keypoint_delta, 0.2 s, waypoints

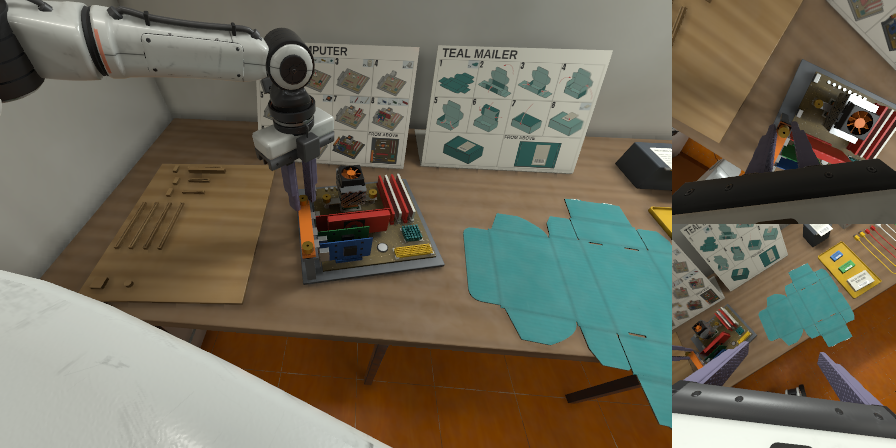R 320 140 110, 14 91 40, 71 19 -68, 128. L -67 410 409, -1 100 -1, 76 1 65, 28. Base. Camera 529, 0 77 64, 100 0 0

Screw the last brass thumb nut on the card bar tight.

R500500500 L500500500494500497505501503 B501500500
